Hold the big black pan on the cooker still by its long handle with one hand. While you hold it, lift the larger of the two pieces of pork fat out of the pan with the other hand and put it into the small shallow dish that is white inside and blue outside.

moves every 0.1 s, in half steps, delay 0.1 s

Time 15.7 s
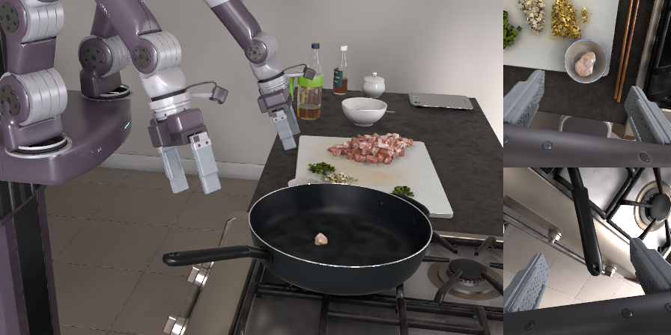C522 R480613494528594479558467426094e419517537 L530632612536593495486500401094e458534631

done
